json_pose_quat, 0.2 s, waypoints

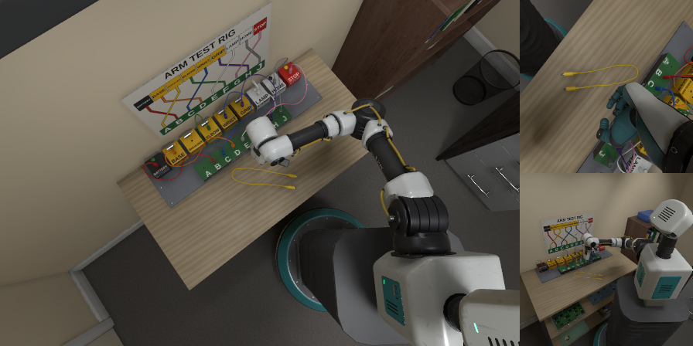R 310 -441 114, -56 -33 -76, 61 46 -65, 11, tips 18 28 106, 17 66 107, 7 44 74, -10 40 66, -21 39 60. Base. Camera 387 -172 1096, -2 -19 -98, -100 4 1
{"arm": {"position": [0.310, -0.441, 0.114], "rotation": [0.184, -0.427, -0.836, 0.292], "gripper": 0.011, "thumb": [0.018, 0.028, 0.106], "index": [0.017, 0.066, 0.107], "middle": [0.007, 0.044, 0.074], "ring": [-0.010, 0.040, 0.066], "little": [-0.021, 0.039, 0.060]}, "base": [0.000, 0.000, 0.000]}

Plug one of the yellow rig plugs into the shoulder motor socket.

{"arm": {"position": [0.303, -0.423, 0.104], "rotation": [0.240, -0.341, -0.886, 0.204], "gripper": 0.012, "index": [0.017, 0.065, 0.107], "middle": [0.007, 0.044, 0.075]}, "base": [0.000, 0.000, -0.001]}
